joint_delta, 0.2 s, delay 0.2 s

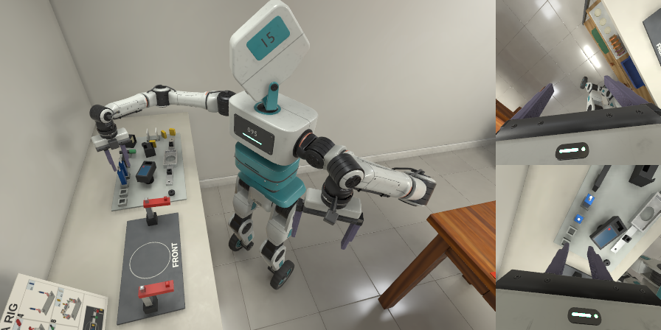R joints 86 60 -75 77 -94 100 -63, 510 -435 192, 0 0 -100, -98 19 0, 46. L joints 169 79 -136 112 -66 115 -119, 315 415 349, 0 0 -100, 48 -88 0, 128. Torso joints 401. Base. Camera 773 535 989, -56 -49 -67, -69 73 4

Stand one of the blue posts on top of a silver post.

R495525505415481493593500 L499499500500500500500500 B500500500
